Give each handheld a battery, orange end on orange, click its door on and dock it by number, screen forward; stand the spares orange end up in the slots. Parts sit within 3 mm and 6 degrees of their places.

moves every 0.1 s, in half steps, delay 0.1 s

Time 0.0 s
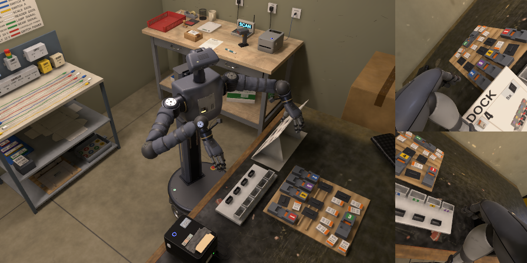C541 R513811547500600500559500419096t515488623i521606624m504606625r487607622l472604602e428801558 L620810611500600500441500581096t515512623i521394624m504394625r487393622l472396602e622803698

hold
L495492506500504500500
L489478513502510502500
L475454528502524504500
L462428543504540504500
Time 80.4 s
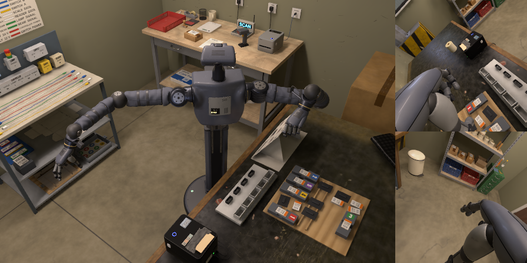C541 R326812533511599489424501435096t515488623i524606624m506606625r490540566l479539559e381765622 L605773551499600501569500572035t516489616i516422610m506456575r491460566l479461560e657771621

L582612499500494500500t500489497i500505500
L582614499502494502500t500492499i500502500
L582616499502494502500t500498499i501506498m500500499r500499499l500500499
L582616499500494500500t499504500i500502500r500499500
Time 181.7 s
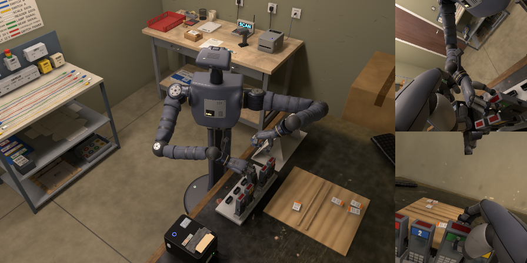C541 R558827541561579505565454440023t514527624i523564625m506565624r490543556l478542551e438818578 L565789542473592471587510452015t517474606i517432608m507456574r490460566l478461559e648769596

R500500500500504500500
hold
hold
hold
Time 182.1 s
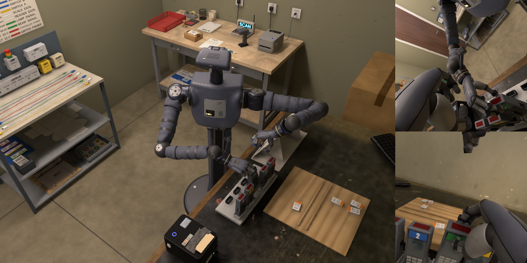C541 R559827541561579502562453437023t514527624i523564625m506564624r490543556l478542551e440821580 L565789542473592471587510452015t517474606i517432608m507456574r490460566l478461559e648769596

hold
L500500502
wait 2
R498514500499502492500t504539482m499486494
R498528500499502486500
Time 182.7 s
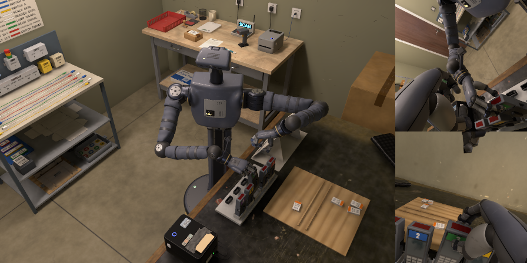C541 R559827541561579502562453437023t514527624i523564625m506564624r490543556l478542551e440821580 L565789542473592471587510452015t517474606i517432608m507456574r490460566l478461559e648769596

R498528500501502488500
R496516500 L500498502
R492508501
R488502501
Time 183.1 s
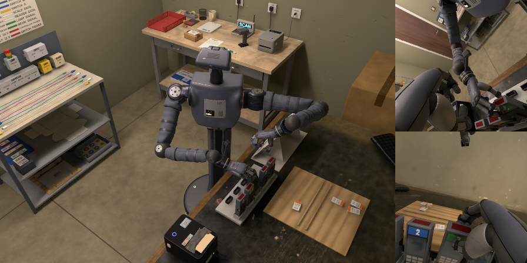C541 R558832540567574501558449436022t513527624i523564625m506565624r490543556l478542551e439825584 L565789542473592471587510452015t517474606i517432608m507456574r490460566l478461559e648769596

R486500501
R486500499500500502500
R502500496503500510500e504480480
R521502492506498519500
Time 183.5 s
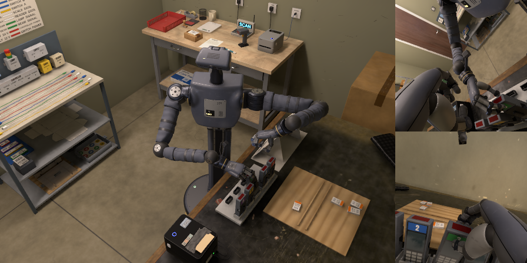C541 R556833540566575501558449436022t513527624i523564625m506565624r490543556l478542551e437825584 L565788542473592471587510452015t517474606i517432608m507456574r490460566l478461559e648769596

R533506491506498523500
R537508493506498525500t507539483
R535508495504500524500 L500500500
R531506495502500520500
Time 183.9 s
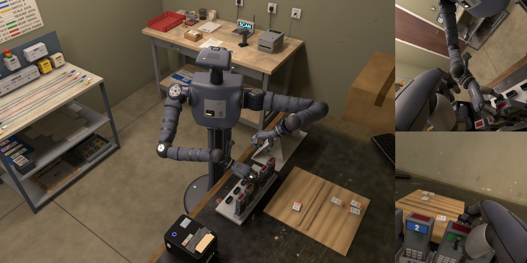C541 R562835539554584506566462435022t514527624i523564625m506565624r490543556l478542551e444819577 L566789542473592471587510452015t517474606i517432608m507456574r490460566l478461559e648770596

R518504498501500512500
hold
R500498500500500500500
hold
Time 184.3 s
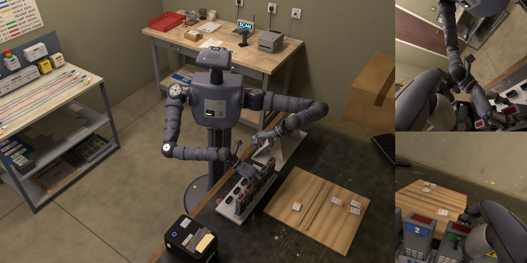C541 R566836538546589507569470434023t514527624i523564625m506565624r490543556l478542551e451815574 L565789542473592471587510452015t517474606i517432608m507456574r490460566l478461559e648770596

hold
hold
Lt500502504i499496506
Lt501512514i498485515
Lt501525518i498471516
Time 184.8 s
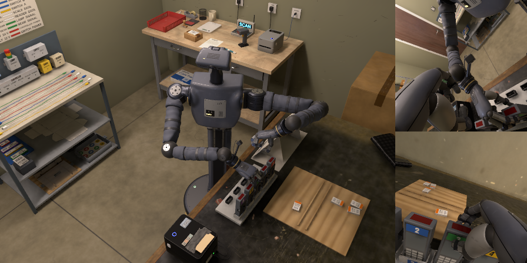C541 R566836538546589507569470434023t514527624i523564625m506565624r490543556l478542551e451815573 L565789542473592471587510452018t517475609i516429612m507456574r490460566l478461559e648770596

Lt499532512i499469508
Lt499525503
Lt498513498i501492498
Lt498506498
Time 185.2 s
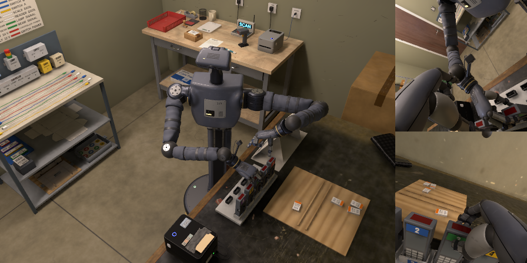C541 R566836538546589507569470434023t514527624i523564625m506565624r490543556l478542551e451815573 L565789542473592471587510452068t517509624i515395624m507456574r490460566l478461559e648770596

hold
Li500497499
Lt500498501i500501500
R500502500 L504502500504496498500t500485502i500509501
R502508500t505538484i498482494m500487495 L510504499508490499500t500483501i500512500
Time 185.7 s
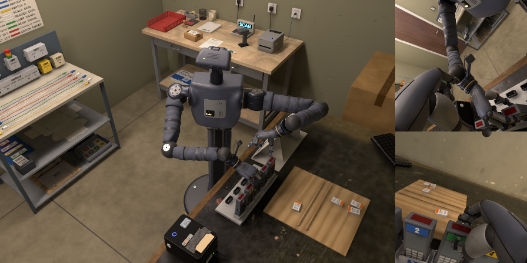C541 R566836538546589507569470434023t514527624i523564625m506565624r490543556l478542551e451815573 L565789542473592471587510452070t515512623i515398625m507456574r490460566l478461559e648770596

R502514502t502519495i499491498m500493498 L525510494516478495500t500487500
R502516502t500499500i499500500m499500500 L539516491527464494500t500491500i500503498
R502512500t500498500i500501500m500501500 L551520489535450491500t500486500i500507499
R500506500t500498500i500503500m500503500 L562526485541442490500t500486500i500512500
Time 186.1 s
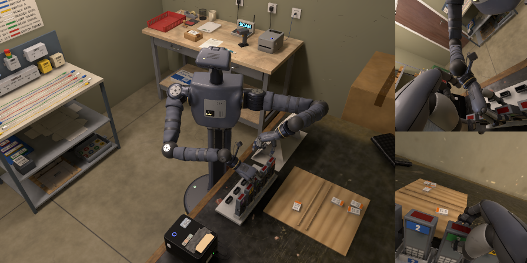C541 R566838538546589507569469434025t514525625i523565625m506565625r490543556l478542551e451817574 L571791541480596479594513468046t515494624i515411625m507456574r490460566l478461559e649770598

Rt500498500i500504500m500504500 L568528482545438490500t500489500i500512500
Rt500492499i500509500m500509500r500499502l500499502 L570530480545436488500t500491500i500512500
R500496500m500507500r500499503l500499503 L570530482545436488500t500492500i500512500
R500486500t501499500i501502500m501501501r500498507l501498506 L570530484545436488500t500491500i500512500
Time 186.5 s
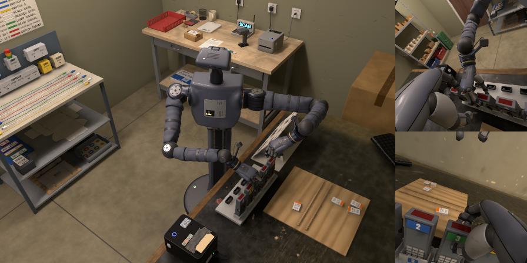C541 R566839538546589507569469434034t514521624i523570625m505571625r490542556l478542551e451817574 L585797538491600504598508516024t515479625i515425625m507456574r490460566l478461559e651771603

R492468497506500501500t501508500i500496500m501498500r500499508l501498507 L572530484541434488500t500496500i500506500
R480452494512502497500t502521497i500490498m500492498r500499504l501499504 L572534482539434487500t501492498i501509498m500500499r500500499l501500499
R457442486527504492500t500505500i500496500m500496500r500500504l500499503 L574536485537432487500t500497500i500504500m499500501r501500500l501500500
R432438476543504488500t501509498i500495499m500494499r500500501l501500500 L574538485535430487500t500494498i500506498m499500500r500500499
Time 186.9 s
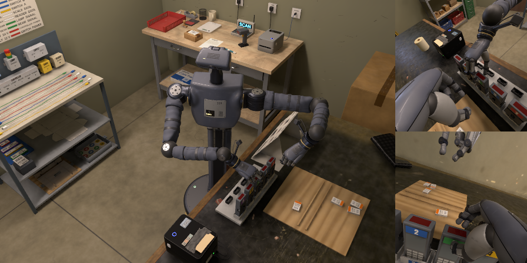C541 R564833538546588510568472433028t515526624i523569625m506571624r490540564l479539558e450814573 L600804536490594532579489560010t515471624i516436625m507456574r490460566l479461559e651772606

R407442467556500479500t502517494i499490498m500490497r500501498l500501498 L572538484533430485500t501484495i502515495m500500498r500500497l500499498
R393450464563498468500t500495501i500501501m500501501r500500501l500500501 L572538486531430485500t500498500i500502500m501500500r499500500l500500501
R387464464560494455500 L574538487531430485500t501492498i501508498m500500499r500500499l500500499
R389476466553490445500r500500502l500500501 L575538487531430485500t499509503i498491503m500500502r500500502l500500502
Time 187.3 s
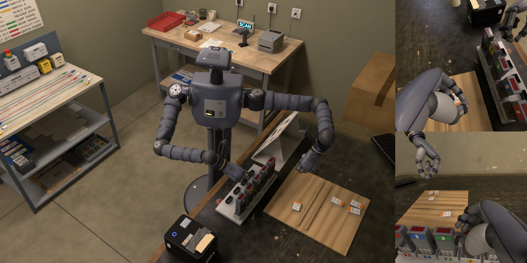C541 R547821533559570540565489425007t516539620i523561624m506562623r490541564l478540558e438811574 L616812533477586547538464585000t516460622i517447622m506456573r490460564l479461558e652772608

R400488471542490439500l501500500 L575540489530430485500t499506502l500500501
R414496474531494441500 L575540489526428484500i499492502
R435502482522496452500 L575540491522428482500
R459502490513498467500 L575540493518428478500
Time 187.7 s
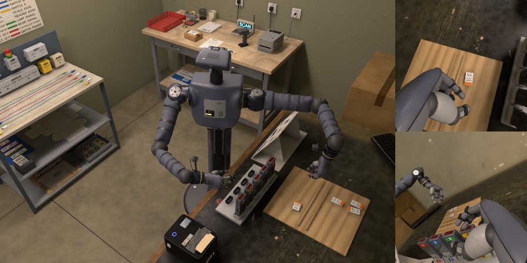C541 R527815527576526560564486425028t515525624i523568626m506568625r490541566l479539559e435823583 L632820531460578548488443581004t515467624i515439625m507456574r490460566l479461560e652773608

R480502494506498482500 L575540493514426475500
R492502497503498492500 L575540491510426475500
L575540491510426475500
R500500502500500500500 L573540493512426475500
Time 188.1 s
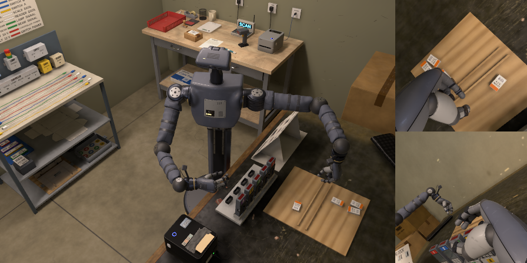C541 R521815525578510562563480425028t515525624i523568626m506568625r490541566l479539559e438827586 L647828529450581532440441554005t515468624i516439625m507456575r490460566l479461560e652773607

L571540492510426473500
R500502500e500500500 L571542492507428470500e492500475
L571544492501430468500
L573544493495428463500
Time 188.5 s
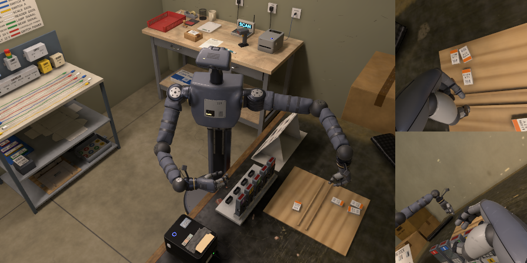C541 R521815525578510562563480425028t515525624i523568626m506568625r490541566l479539559e438827586 L663838526454588513412453510005t515468624i516439625m507456575r490460566l479461560e651774603

L571550494491430461500
L569550492488434459500
L569552490486434457500
L567552490486434455500
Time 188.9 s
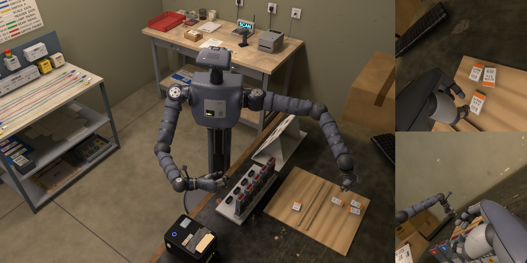C541 R521815525578510562563480425028t515525624i523568626m506568625r490541566l479539559e438827586 L680848524479597490409477464005t515468624i516439625m507456575r490460566l479461560e649775597

L563548490488438459500
L555544489489446463500
L543534494493458471500
L526522496494472481500
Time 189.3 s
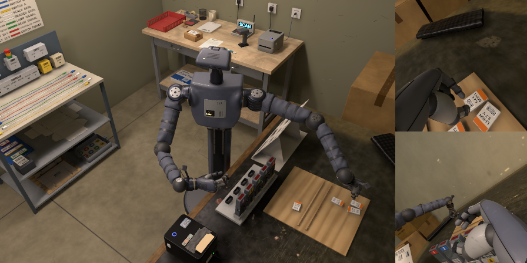C541 R521815525578510562563480425028t515525624i523568626m506568625r490541566l479539559e438827586 L695858521516597480430497429005t515468624i516439625m507456575r490460566l479461560e641782583

L512510497497484490500
L504504500498494496500
hold
hold
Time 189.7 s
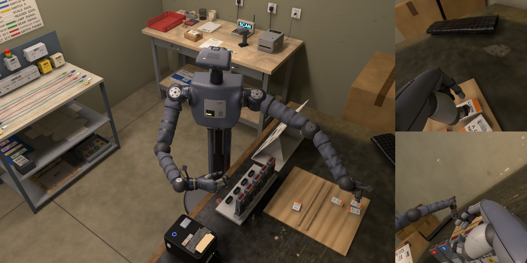C541 R521815525578510562563480425028t515525624i523568626m506568625r490541566l479539559e438827586 L699862521528594480441500420005t515468624i516439625m507456575r490460566l479461560e636787576

L500502500
L500512500
L498524500
L498532500
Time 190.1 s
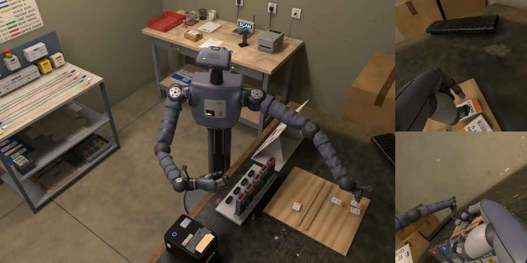C541 R521815525578510562563480425028t515525624i523568626m506568625r490541566l479539559e438827586 L699863521528594480441500420005t515468624i516439625m507456575r490460566l479461560e636788576

L498534500
L500526502
L498516500
L498506500
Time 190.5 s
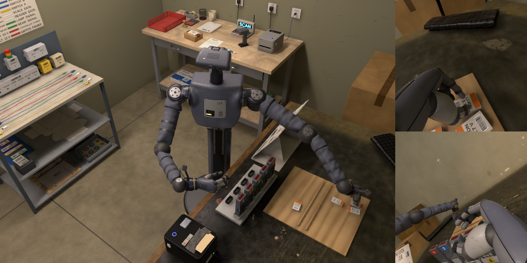C541 R521815525578510562563480425028t515525624i523568626m506568625r490541566l479539559e438827586 L699869521528594480440500420005t515468624i516439625m507456575r490460566l479461560e632793573

L498504502
L499504510
L500504518t499501500
L500502524e524478522
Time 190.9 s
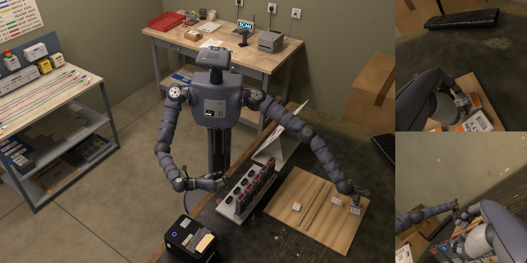C541 R521815525578510562563480425028t515525624i523568626m506568625r490541566l479539559e438827586 L699870521528594480440500420005t517467624i516439625m507456575r490460566l479461560e633793574

L500502524
L501498516t497500500
L499490508t497505500i499495500
L496480502t497515500i499486500
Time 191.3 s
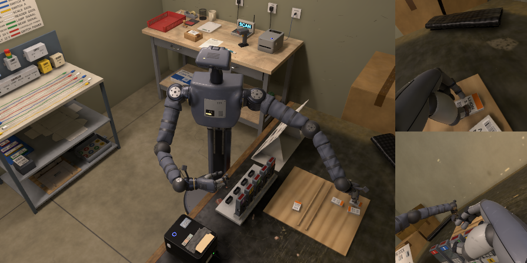C541 R521815526578510562563480425028t515525624i523568626m506568625r490541566l479539559e438827586 L699870526528594480440500420006t516468624i516439625m507456575r490460566l479461560e637789578

L492470503t500515500i499485500
L488466505t501510500
L488468505
L492482503
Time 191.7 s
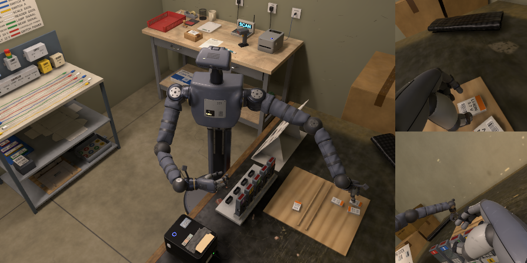C541 R521815525578510562563480425028t515525624i523568626m506568625r490541566l479539559e438827586 L697864526528594480440500420028t514483624i515424625m507456574r490460566l479461560e640785582

hold
L500500500
hold
hold
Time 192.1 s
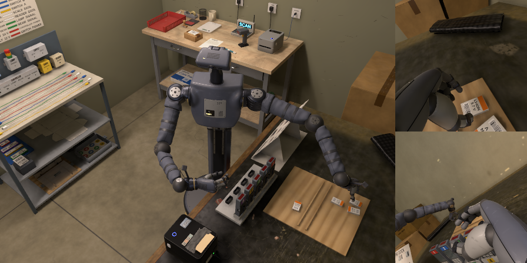C541 R521815525578510562563480425028t515525624i523568626m506568625r490541566l479539559e438827586 L696862527528594480440500420029t515484624i515423625m507456574r490460566l479461560e642783584

L500506500500502500500
L500518498
L500530496500502500500
L500536496500504500500
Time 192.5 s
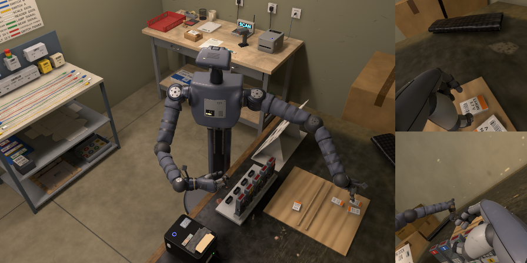C541 R521815526578510562563480425028t515525624i523568626m506568625r490541566l479539559e438827586 L696865526527594480440500420029t515484624i515423625m507456574r490460566l479461560e641784583

L500532498
L500526500t500494500i500504500
L500520500t500493500i500505500
L500512500
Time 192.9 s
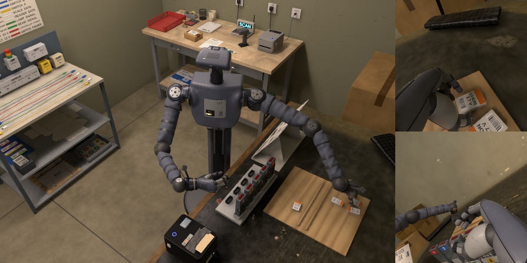C541 R521815525578510562563480425028t515525624i523568626m506568625r490541566l479539559e438827586 L696871526527594479438500421026t515481624i515425625m507456574r490460566l479461560e639788580

L498506500t500495500i500505500
Lt500496500i500504500
Lt501500500i500501500
Lt501494499i501506499m500500499r500500499l500500499
Lt501488497i502512497m500500497r500500497l501500497
Lt501484496i502515497
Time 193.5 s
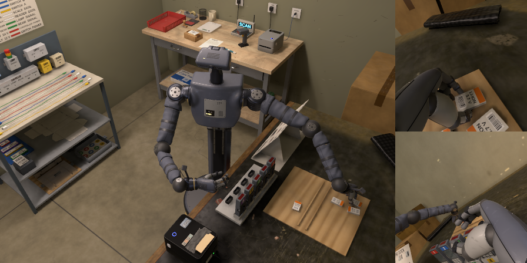C541 R521815525578510562563480425028t515525624i523568626m506568625r490541566l479539559e438827586 L696872526527594479438500421020t515477625i515428625m507457574r490460566l479461559e638789580

Li502514497m500500497r500500497l501499497
Lt501484496i502515496m500500497r500500497l501500497
Lt501485496m500500497r500500497l500500498
Lm500500497r500500497l500500498
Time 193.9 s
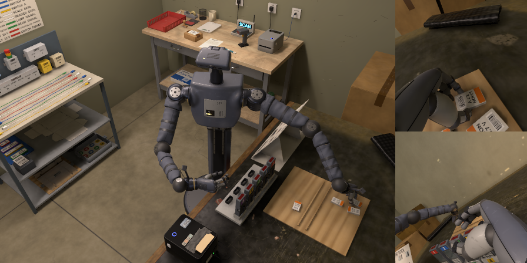C541 R521815525578510562563480425028t515525624i523568626m506568625r490541566l479539559e438827586 L696872526527594479438500421017t515475624i516429625m507456570r490460562l479460556e638789580

L500498500m500500497r500500497l500500498
L500490500
L498480502m500500497r500499498l500499498
L486466503500504504500
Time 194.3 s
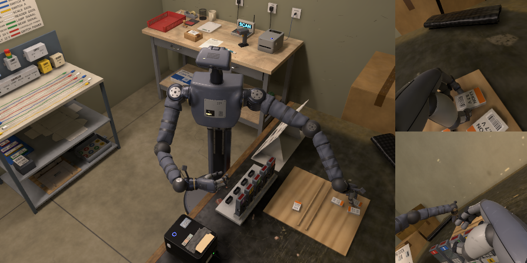C541 R521815525578510562563480425028t515525624i523568626m506568625r490541566l479539559e438827586 L696872526527594479438500421017t515475624i516430625m507456567r490460559l479461553e638789580

L468454503497508510500
L445446507495512516500m500499498r499499499l500499499
L423446509494518522500
L407448510492522527500
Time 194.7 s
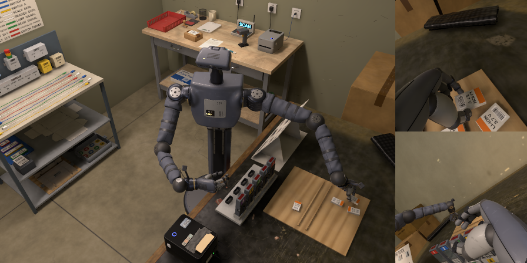C541 R521815525578510562563480425028t515525624i523568626m506568625r490541566l479539559e438827586 L690863526520595476435495425018t515475624i516430625m507456564r490459557l478459552e645782588

L399450509491524529500r500498499l500499500
L395454511491524531500
L393458510493526532500
L391460510493526532500
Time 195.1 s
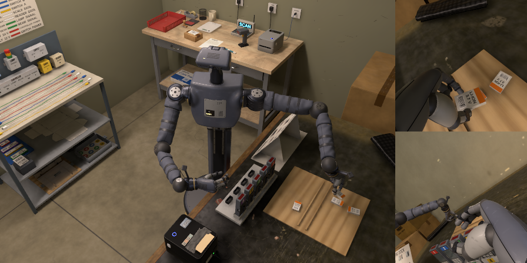C541 R521815525578510562563480425028t515525624i523568626m506568625r490541566l479539559e438827586 L668852528496595469426476437018t515475624i516430625m507455563r490457556l478458551e651775603

L389462510491526531500
L389464510491526533500
L391466508491526533500e506500527
Re498502500 L391466508491526533500e504506522
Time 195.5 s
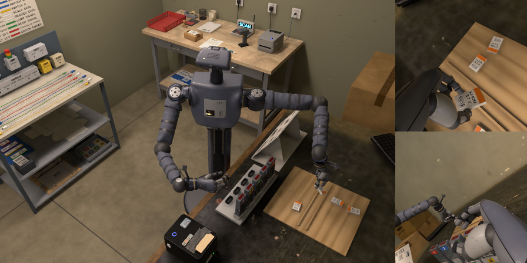C541 R521815525578510562563480425028t515525624i523568626m506568625r490541566l479539559e438827586 L644844530470589466423456454018t515475624i516430625m507455563r490457556l478458551e653773612

L389466508491528533500
L387466506491528533500
L389470508493526534500
L387468506491526533500
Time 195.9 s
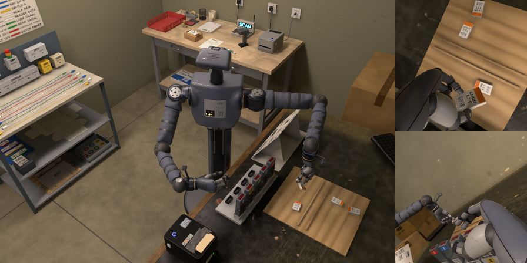C541 R521815525578510562563480425028t515525624i523568626m506568625r490541566l479539559e438827586 L619836532444577469428437472018t515475624i516430625m507455563r490457556l478458551e653773616

L387468506491526533500
L387470508491528533500
L387470508491528533500
L385470506491526533500
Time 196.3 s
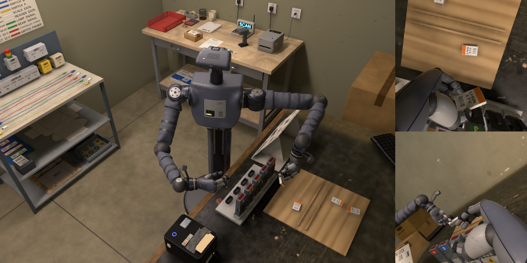C541 R521815525578510562563480425028t515525624i523568626m506568625r490541566l479539559e438827586 L595829534423560477441420489018t515475624i516430625m507455563r490457556l478458551e653773614

L385472504491526533500
L385476506491526531500
L383478506491526533500t502485496
L383480506491526533500
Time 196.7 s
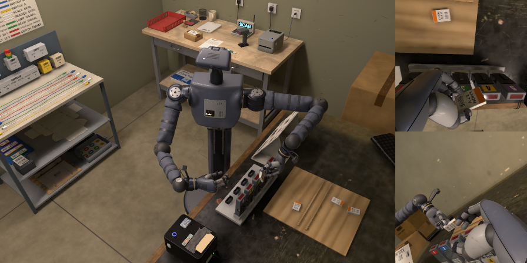C541 R521815525578510562563480425028t515525624i523568626m506568625r490541566l479539559e438827586 L570823536409539490460408505018t515475624i516430625m507455563r490457556l478458551e652774607

L383482504491526533500e480502434
L393484504491524529500e476500434
L409488502492520525500e475502440
L436494502494514520500
